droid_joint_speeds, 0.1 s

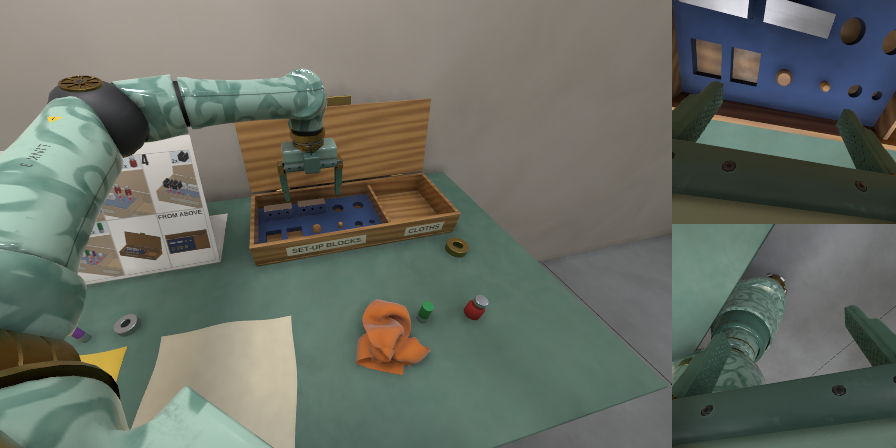R joints 140 74 -102 139 162 -124 110, 297 -285 1107, 0 0 -100, 0 -100 0, 110. L joints 112 45 -105 83 132 -102 106, 561 294 1005, 1 0 -100, 62 -79 0, 110. Torso joints 305. Base. Head 26 43. Camera 154 36 1346, 66 32 -68, 43 -90 0

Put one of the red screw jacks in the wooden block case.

[0.00, 0.01, 0.00, 0.00, 0.00, 0.00, 0.00, 0.00, 0.22, 0.08, -0.07, 0.56, 0.10, -0.05, 0.48, 0.00, 0.000, 0.000, 0.000, 0.00, 0.00, 0.00]
